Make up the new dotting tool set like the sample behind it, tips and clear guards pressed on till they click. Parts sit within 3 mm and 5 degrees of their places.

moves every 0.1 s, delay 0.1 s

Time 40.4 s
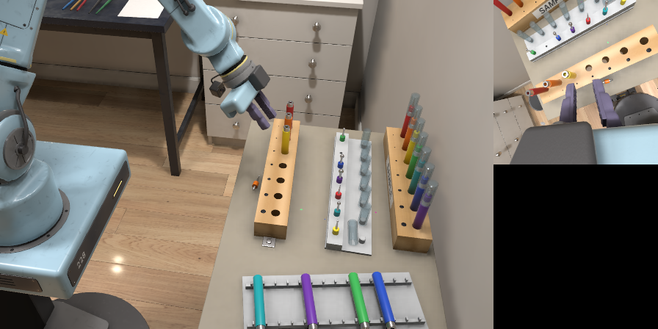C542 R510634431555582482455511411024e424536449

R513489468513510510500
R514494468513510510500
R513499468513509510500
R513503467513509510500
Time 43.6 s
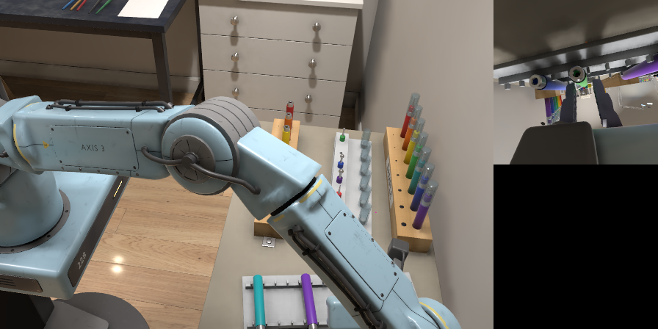C542 R544662352498571571400500497024e486588357

R500509500
R499505500
R498501500
hold
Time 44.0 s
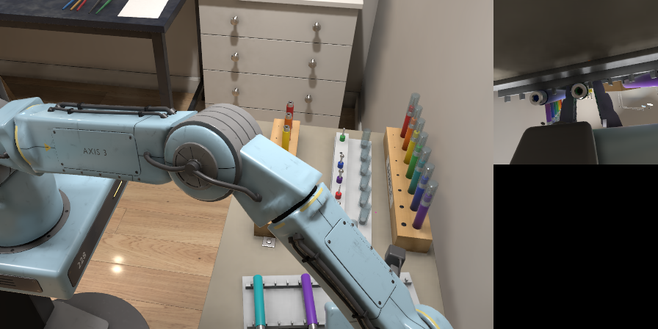C542 R544666352498571571400500497024e487590356

hold
R500500500500500500476
hold
hold
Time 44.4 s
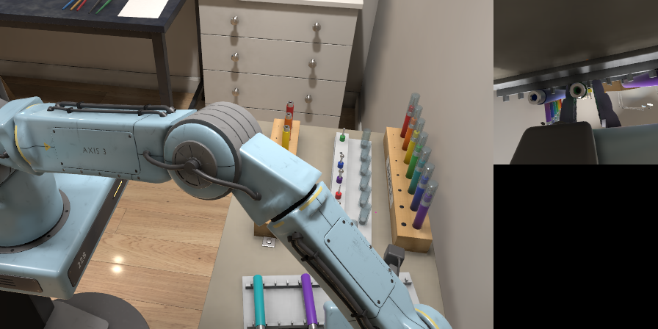C542 R543666352498571571400500497019e487589356

hold
hold
hold
R500490500
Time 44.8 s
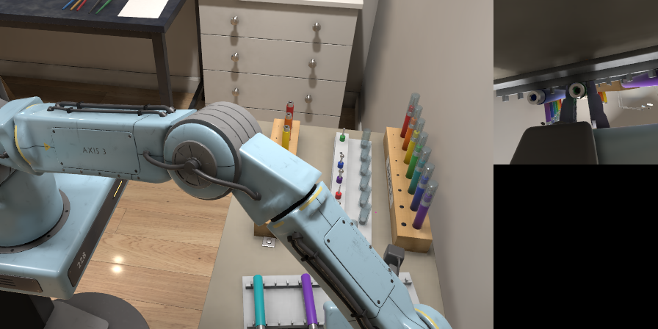C542 R543666352498571571400500497015e487589356

R500480501499500499500
R496475509495497497500
R493477518491493494500
R491479524489491492500
